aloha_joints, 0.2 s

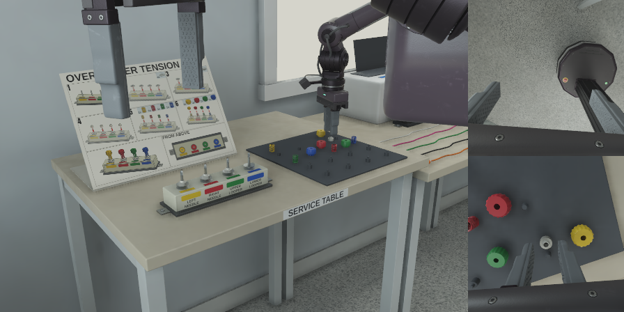R joints 96 83 -125 75 -62 8 42, 375 -596 892, 0 0 -100, 67 -74 0, 29. L joints 28 137 -10 131 -77 46 120, 286 392 1221, 0 0 -100, 0 -100 0, 110. Torso joints 809. Base. Camera 37 742 1308, 42 -84 -34, -90 -43 -3
[0.489, 2.398, -0.181, 2.280, -1.344, 0.811, 2.087, 1.00, 1.682, 1.443, -2.178, 1.307, -1.088, 0.138, 0.729, 0.26, 0.809, 0.000, 0.000, 0.000]

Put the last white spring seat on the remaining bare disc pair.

[0.488, 2.398, -0.181, 2.279, -1.344, 0.810, 2.087, 1.00, 1.633, 1.418, -2.190, 1.287, -1.032, 0.158, 0.745, 0.26, 0.809, 0.000, 0.000, 0.000]
